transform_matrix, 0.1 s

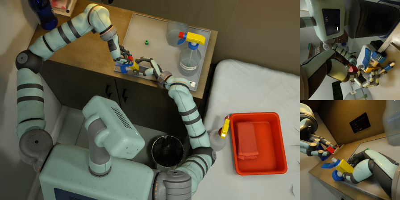R 572 17 828, -20 94 -29, 98 20 -3, 18, tips 12 27 103, 20 57 105, 4 58 103. L 573 39 897, 20 -64 -74, 96 28 1, 4, tips 13 -28 104, 13 -51 105, 5 -38 53. Base. Camera 0 -189 2150, 33 8 -94, 26 -97 0
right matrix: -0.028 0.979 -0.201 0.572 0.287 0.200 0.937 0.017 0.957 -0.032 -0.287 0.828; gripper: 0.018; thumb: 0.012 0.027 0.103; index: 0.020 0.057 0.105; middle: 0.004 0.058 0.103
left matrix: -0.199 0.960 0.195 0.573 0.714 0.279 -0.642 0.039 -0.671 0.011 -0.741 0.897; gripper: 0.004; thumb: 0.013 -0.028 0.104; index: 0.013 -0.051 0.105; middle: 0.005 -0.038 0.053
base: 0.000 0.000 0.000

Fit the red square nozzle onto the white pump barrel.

right matrix: -0.026 0.979 -0.201 0.572 0.289 0.200 0.936 0.017 0.957 -0.034 -0.288 0.827; gripper: 0.003; thumb: 0.015 0.055 0.090; index: 0.018 0.042 0.100; middle: 0.004 0.043 0.097
left matrix: -0.198 0.967 0.158 0.569 0.761 0.253 -0.597 0.047 -0.618 0.002 -0.787 0.892; gripper: 0.000; thumb: 0.014 -0.040 0.100; index: 0.015 -0.038 0.101
